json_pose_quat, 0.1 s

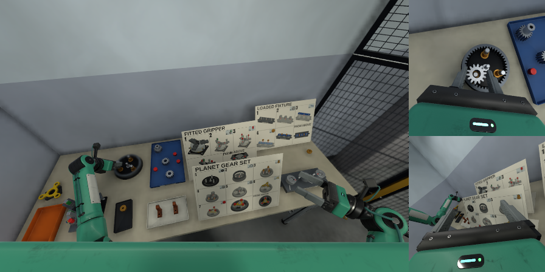R 365 -341 329, 61 79 -10, 69 -58 -43, 110. L 591 509 86, 56 -11 -82, -21 -98 0, 46. Base. Camera 133 0 833, 67 0 -75, 0 -100 0
{"right": {"position": [0.365, -0.341, 0.329], "rotation": [0.423, -0.720, -0.172, -0.522], "gripper": 0.110}, "left": {"position": [0.591, 0.509, 0.086], "rotation": [0.029, 0.949, -0.099, 0.298], "gripper": 0.046}, "base": [0.000, 0.000, 0.000]}

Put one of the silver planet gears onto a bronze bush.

{"right": {"position": [0.364, -0.341, 0.330], "rotation": [0.423, -0.720, -0.173, -0.523]}, "left": {"position": [0.591, 0.509, 0.075], "rotation": [0.028, 0.949, -0.099, 0.299], "gripper": 0.036}}
